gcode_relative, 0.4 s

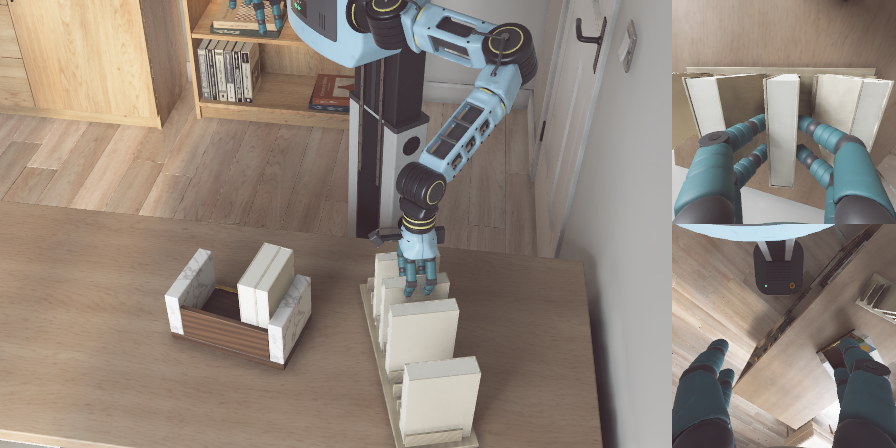R 282 46 507, 0 0 -100, 0 100 0, 112, tips 19 -66 131, 19 66 131, -19 66 131, -19 -66 131. L 266 606 181, 4 8 -100, -42 -90 -9, 23, tips 19 18 131, 19 -21 131, -19 -21 131, -19 19 130. Base. Camera 1015 1473 1299, -42 -64 -65, -84 55 0

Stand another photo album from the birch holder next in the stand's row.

T2 G91 G1 X-0.2 Y-0.1 Z38.9 A0.0 B0.0 C0.0 S8.2
